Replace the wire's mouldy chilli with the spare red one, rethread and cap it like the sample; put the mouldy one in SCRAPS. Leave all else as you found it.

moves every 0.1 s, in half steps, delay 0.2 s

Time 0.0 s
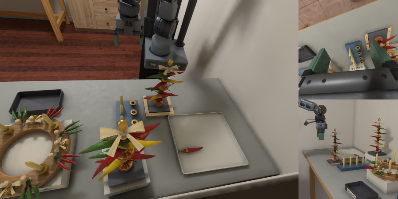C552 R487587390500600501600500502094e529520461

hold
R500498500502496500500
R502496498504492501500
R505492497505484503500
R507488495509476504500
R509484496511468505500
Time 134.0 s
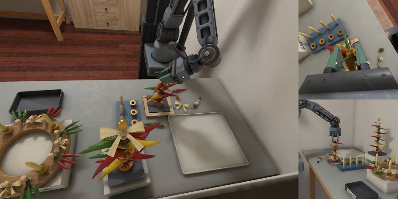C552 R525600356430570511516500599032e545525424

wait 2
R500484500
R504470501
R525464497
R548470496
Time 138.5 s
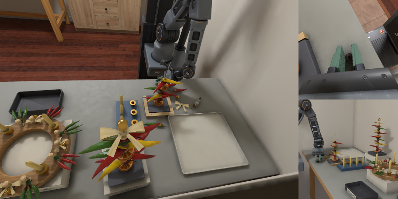C552 R529643392430571510514500599019e552528419

R500400498500480502500
R499394496500478502500
R500392490500476500500
R499394485500476500500
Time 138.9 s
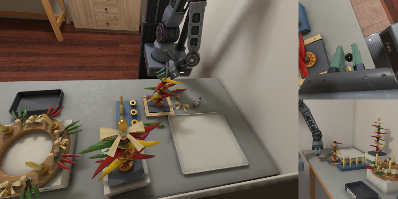C552 R529625391429571501501500600019e544520441

R501396476500474502500
R501398467502472502500
R504400456502472502500
R504406444500472502500
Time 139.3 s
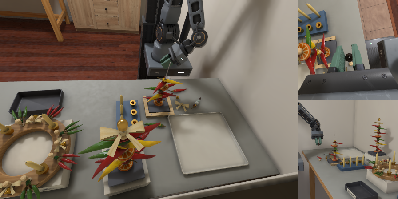C552 R529602387431571487482500598019e536520460

R505416429500470500500
R504424419500470500500
R506438409498470502500
R507452403498472502500
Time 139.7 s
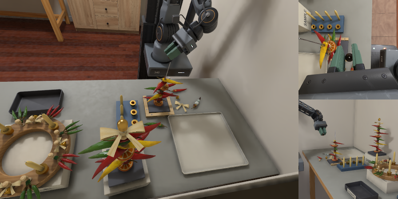C552 R530583375435571474462499593019e536520462

R507466401498474500500
R507478403500476500500
R507488424500482500500
R505496450498490500500
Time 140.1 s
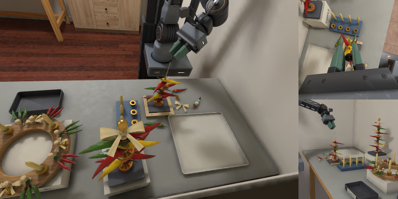C552 R532574354441571461445500583019e539519452

R501500478498494500500
R500500492
hold
hold
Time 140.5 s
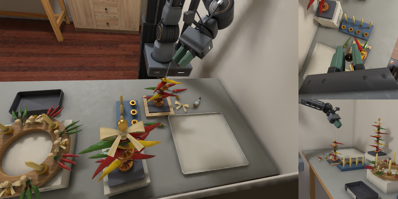C552 R532573345444571457439500579019e540519447

hold
hold
R494500509
R488500518
R479500528
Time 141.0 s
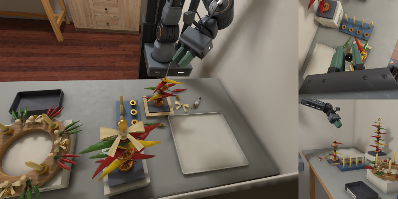C552 R532573346444571457439500579019e540519448

R472502535
R475502531
R483500523
R492506510
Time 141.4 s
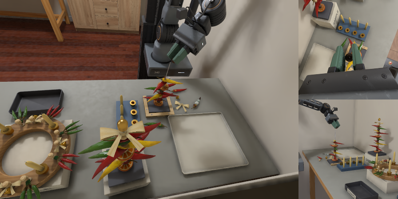C552 R527573352444571457439500579019e539519455

R497514503
R500518500
R500524498
R500542498
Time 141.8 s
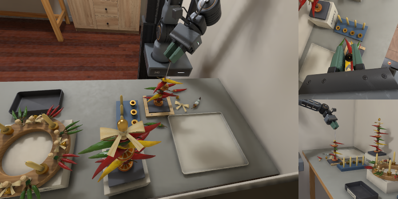C552 R526575353444571457439500579019e538519456

R500562500
R500578500
R500582500
R500564500
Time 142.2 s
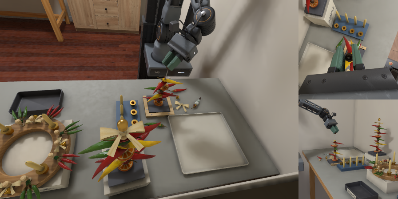C552 R526587353444571457439500579019e539519452

R500538500500500500513
R500516500
R502506500
hold
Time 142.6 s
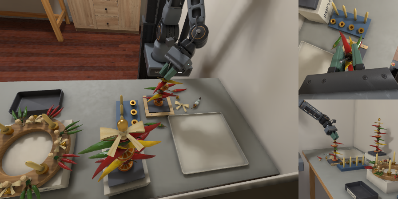C552 R526597353444571457439500579019e540519447

R500500500
hold
hold
hold
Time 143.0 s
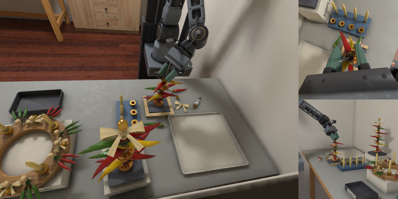C552 R526597353444571457439500579032e540519447

R500482500
R500462500
R500432500
R500408500
R500394500
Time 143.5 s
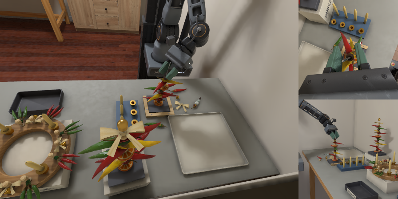C552 R526592353444571457439500579032e539519451

R501400496500502500500
R499438475500510500500
R501486451500516500500
R501534431500524500500
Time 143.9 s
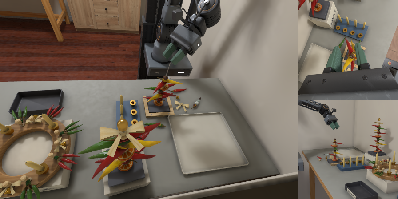C552 R526571353444571457440500580032e539519454

R502564427500530502500
R501584433500532502500
R501592439500532500500
R501598451500532500500
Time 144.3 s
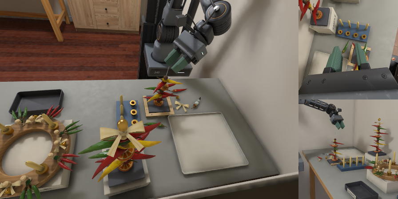C552 R526579339436571469456500590032e543522432

R501602459500532500500
R501606467498532500500
R499608475498532500500
R500610482500532500500
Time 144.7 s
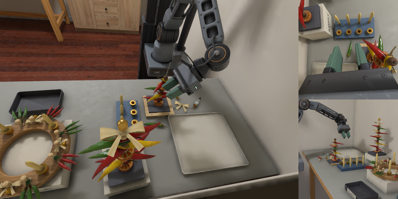C552 R526600329431571485479500598032e547533410

R501608488500530500500
R501608494500528500500
R500602498500528500500
R500578500500522500500
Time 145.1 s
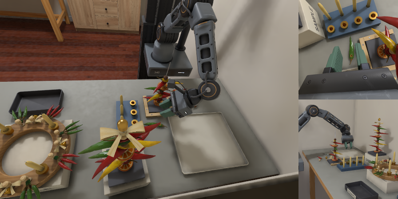C552 R527624325429570502502500600032e549547394

R500550500498514500500
R500522502
hold
hold
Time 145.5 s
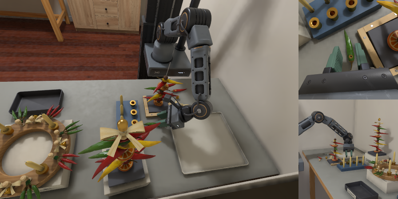C552 R527638325430570511517501599032e550555388

hold
R500514500
R500526500
R500532498
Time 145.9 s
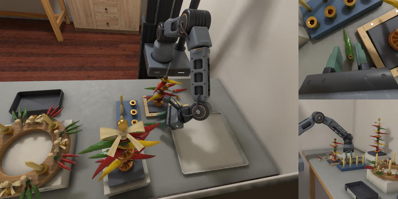C552 R527640325430570511516501599032e550556388

R500530498
R500520500
hold
hold
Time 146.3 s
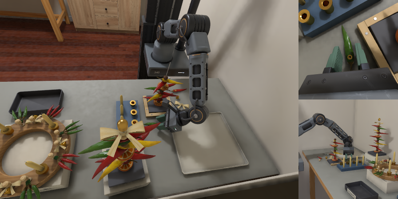C552 R527646325430570511516501599032e550559386

R500498500500500498483
hold
R500500500
hold
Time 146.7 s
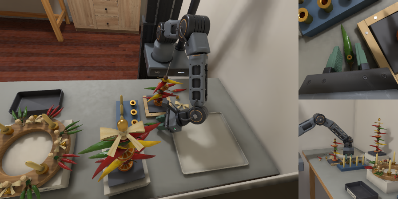C552 R527645325430571511516500599029e550559386

hold
hold
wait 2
R500484500
R502464502502500500500
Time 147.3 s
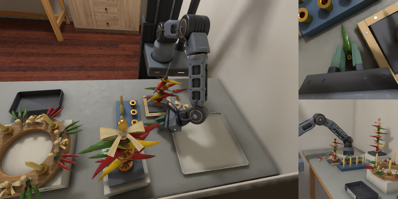C552 R527645325430571511516500599018e550559386

R507434508503500503500
R512410513505500505500
R516396520507498506500
R519396527509498506500
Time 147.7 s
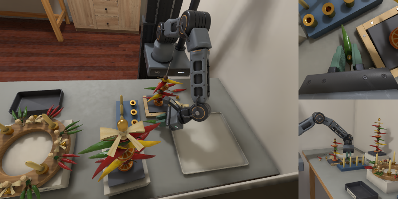C552 R527635326429570512516499599018e550552390

R518396531510496508500
R513396532512492509500
R499398533509484506500
R482400533505478503500
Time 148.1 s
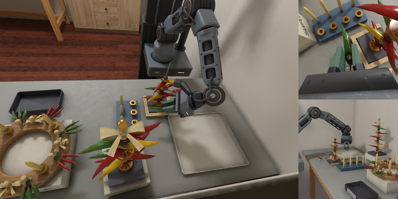C552 R531613332426565514513493599018e551541400

R475400531500476498500
R475400529495476495500
R485402530490480490500
R493408531488486487500
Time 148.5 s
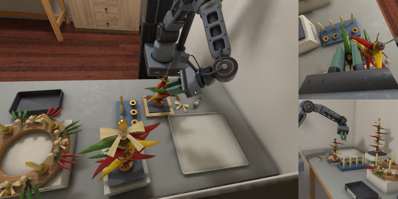C552 R528591338424565504497491600018e547529417

R499432524490492490500
R500456516493496494500
R503480507
R502494502
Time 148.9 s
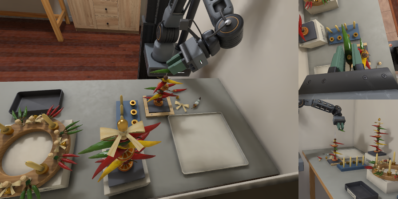C552 R526574344429570491487499599018e544523430

hold
hold
R498500508
R498500520
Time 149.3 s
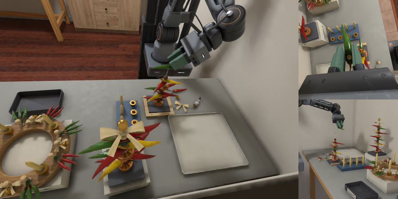C552 R527573345430570491487500599018e544523431

R496500536
R494500544
R493500539
R496502528
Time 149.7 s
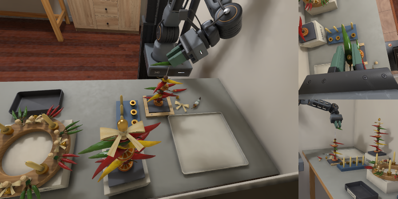C552 R526573351429570491487500599018e543521437

R497506512
R499510504
R500516500
R500520500
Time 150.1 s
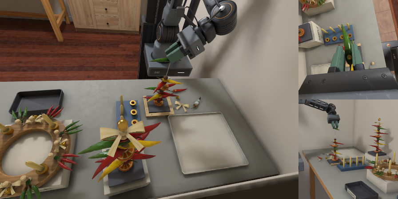C552 R525574355430570491487500599018e542520440

R500534500
R500548500
R500564498
R500570498
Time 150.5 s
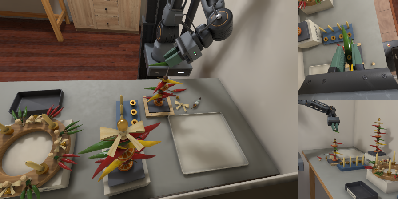C552 R525581355429570491487500599018e542521438

R500556500
R500534500500500498514
R500514500
hold
